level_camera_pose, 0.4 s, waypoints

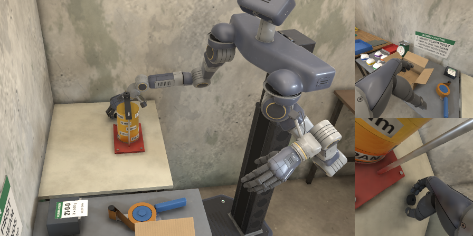R -244 1114 1526, -18 93 31, -87 0 -49, 44, tips 15 17 124, 24 76 125, 6 76 126, -10 40 66, -22 39 60. L 276 752 778, -65 71 27, 49 11 87, 96, tips 15 12 123, 21 -106 124, 4 -106 125, -13 -107 122, -28 -104 102. Base. Camera 1132, 4 59 81, 100 -7 0
R439778631482593531413500451044t500500500i500500500m500500500r500500500l500500500 L569688444435571527549511587096t500500500i500500500m500500500r500500500l500500500 B500500500

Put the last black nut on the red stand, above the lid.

R439778631483593531412500452018t500514500i500489500m500487500r500500499l500500499 L569688445
